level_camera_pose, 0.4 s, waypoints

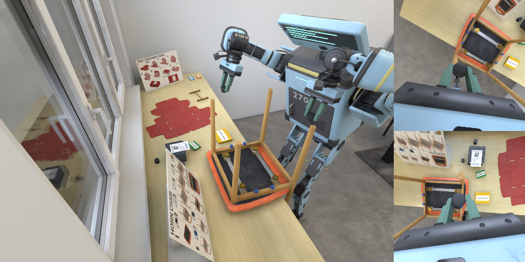R 105 475 923, -28 95 -16, -49 0 87, 29. L 404 473 657, -17 98 -10, -50 0 87, 29. Base. Camera 945, -4 62 78, 100 6 0
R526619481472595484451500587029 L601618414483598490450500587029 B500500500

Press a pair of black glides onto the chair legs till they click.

R511620477457587475451500587000 L604620414476596486450500587000
